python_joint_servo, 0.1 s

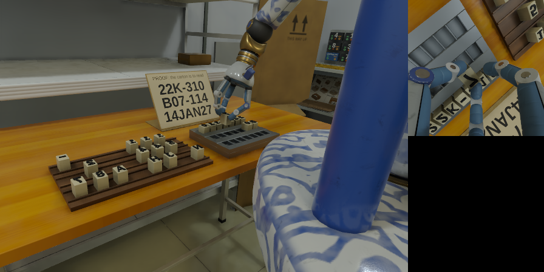R joints 7 47 29 97 3 48 -50, 480 209 98, -23 34 -91, 46 86 21, 28, tips 0 -23 146, 17 10 145, -20 12 147. Torso joints 519. Base. Camera -266 293 315, 93 -3 -37, -2 -100 5
arm.servo_j([0.114, 0.817, 0.512, 1.690, 0.049, 0.839, -0.873])
arm.gripper.move(0.028)
arm.move_thumb(0.000, -0.023, 0.146)
arm.move_index(0.017, 0.010, 0.145)
arm.move_middle(-0.020, 0.012, 0.147)
torso.move(0.519)
base.move(0.000, 0.000, 0.000)

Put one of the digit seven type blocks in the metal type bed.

arm.servo_j([0.169, 0.857, 0.493, 1.605, 0.026, 0.911, -0.934])
arm.gripper.move(0.013)
arm.move_thumb(0.000, -0.020, 0.145)
arm.move_index(0.017, 0.011, 0.145)
arm.move_middle(-0.017, 0.009, 0.145)
